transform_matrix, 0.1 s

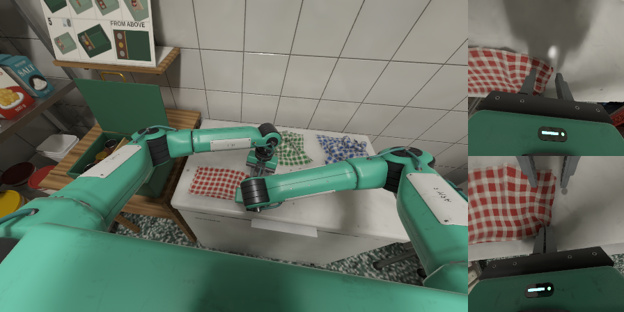R 416 -11 24, 32 1 -95, 1 -100 0, 2. L 509 -30 29, -26 5 -96, -19 -98 0, 40. Base. Head 9 52. Camera 131 11 653, 61 9 -79, 15 -99 0
right matrix: 0.947 0.012 0.321 0.416 0.010 -1.000 0.006 -0.011 0.321 -0.003 -0.947 0.024; gripper: 0.002
left matrix: 0.947 -0.193 -0.257 0.509 -0.185 -0.981 0.053 -0.030 -0.262 -0.002 -0.965 0.029; gripper: 0.040
base: 0.000 0.000 0.000
head: 0.150 0.901

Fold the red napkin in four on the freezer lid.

right matrix: 0.947 0.011 0.320 0.416 0.010 -1.000 0.005 -0.011 0.320 -0.002 -0.947 0.023; gripper: 0.003
left matrix: 0.947 -0.192 -0.257 0.510 -0.185 -0.981 0.052 -0.030 -0.262 -0.002 -0.965 0.031
